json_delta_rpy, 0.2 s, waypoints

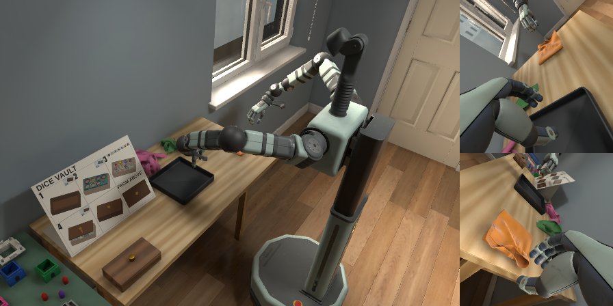R 520 -225 95, 5 18 -98, 35 92 19, 31, tips 13 17 104, 18 61 105, 3 61 105, -10 61 102. L 517 278 142, 3 -8 -100, -33 94 -8, 43, tips 13 -12 104, 20 -67 105, 5 -67 105, -9 -34 55. Base. Camera -263 1276 1194, 41 -67 -62, -82 -57 8

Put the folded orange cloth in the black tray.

{"right": {"position": {"x": 0.5, "y": 0.3, "z": -1.0}, "rotation": {"roll": 0.0, "pitch": 0.0, "yaw": 0.7}, "grip": 0.40, "thumb": {"thumb_x": 0.0, "thumb_y": 0.6, "thumb_z": 0.0}, "index": {"index_x": -0.2, "index_y": 0.9, "index_z": -0.3}, "middle": {"middle_x": 0.0, "middle_y": 0.9, "middle_z": -0.3}, "ring": {"ring_x": 0.0, "ring_y": 0.1, "ring_z": 0.0}}, "left": {"position": {"x": 4.1, "y": -58.2, "z": -10.0}, "rotation": {"roll": 0.0, "pitch": 0.2, "yaw": -5.7}, "grip": 0.50, "thumb": {"thumb_x": 0.0, "thumb_y": -1.4, "thumb_z": 0.0}, "index": {"index_x": 0.0, "index_y": 1.3, "index_z": 0.0}, "middle": {"middle_x": 0.0, "middle_y": 2.2, "middle_z": 0.0}, "ring": {"ring_x": 0.5, "ring_y": 0.0, "ring_z": 0.3}}, "base": {"forward": 0.3, "left": -0.2, "turn_left": 0.0}}
